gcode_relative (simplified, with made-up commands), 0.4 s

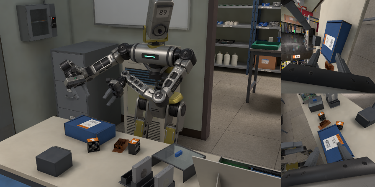R 500 -219 218, 18 68 -71, 97 -26 0, 60. L 383 -138 166, 86 -7 -50, -50 4 -87, 50. Base. Camera 1736 913 791, -81 -49 -32, -51 86 -1

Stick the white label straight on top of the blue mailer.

M2
